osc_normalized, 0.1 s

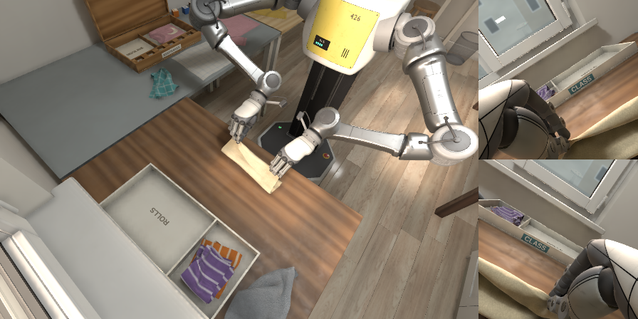R 614 -63 72, 37 6 -93, 93 -10 36, 0, tips 18 49 132, 20 62 137, 6 56 134, -11 52 131. L 636 117 73, 35 -14 -93, -93 10 -36, 0, tips 18 -49 132, 25 -61 136, 6 -58 134, -11 -55 131. Base. Camera 1082 261 774, -46 -31 -83, -63 77 6

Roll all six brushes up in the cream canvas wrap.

[-0.014, 0.000, -0.022, -0.004, -0.040, 0.000, 1.00, 0.000, 0.000, 0.000, 0.000, 0.000, 0.000, 0.000, 0.000, 0.000, 0.000, 0.000, 0.000, -0.018, 0.000, -0.024, -0.007, -0.031, 0.000, 1.00, 0.000, 0.000, 0.000, 0.000, 0.000, 0.000, 0.000, 0.000, 0.000, 0.000, 0.000, 0.000, 0.000, 0.000, 0.000]
